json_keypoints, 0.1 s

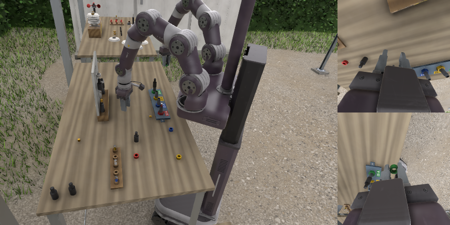R 399 -381 154, -1 1 -100, -57 -82 0, 23. L 420 141 107, 0 -2 -100, 11 -99 2, 35. Base. Camera -107 1007 815, 25 -77 -59, -93 -36 8
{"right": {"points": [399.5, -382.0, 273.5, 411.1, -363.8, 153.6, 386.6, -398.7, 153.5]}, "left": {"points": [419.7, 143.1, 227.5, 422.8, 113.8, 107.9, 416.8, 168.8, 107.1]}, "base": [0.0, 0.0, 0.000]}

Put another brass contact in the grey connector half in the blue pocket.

{"right": {"points": [399.6, -381.8, 273.6, 404.8, -372.7, 153.6, 392.8, -389.7, 153.6]}, "left": {"points": [440.3, 194.1, 219.7, 443.8, 166.0, 99.9, 437.8, 221.0, 99.6]}, "base": [-0.1, 0.0, 0.000]}
